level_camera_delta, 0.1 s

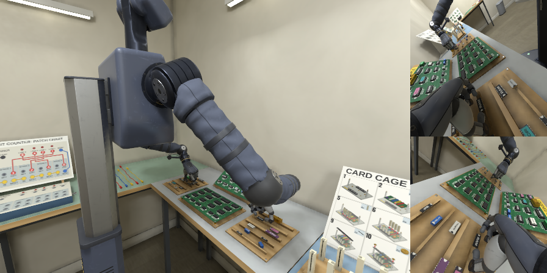R 240 495 721, 0 100 0, -62 0 78, 24, tips 17 19 106, 17 74 108, 6 43 74, -10 40 66, -21 39 60. L -100 494 1074, 0 100 0, -63 0 78, 25, tips 17 -19 106, 17 -74 108, 6 -44 74, -10 -40 66, -21 -39 60. Base. Camera 506, 0 18 98, 100 0 0

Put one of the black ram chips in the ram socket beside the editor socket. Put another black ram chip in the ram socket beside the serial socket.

R500508500500500500494t500504500i500495500m500500500r500500500l500500500 L500508500500500500494t500496500i500505500m500500501r500500500l501500501 B500500500
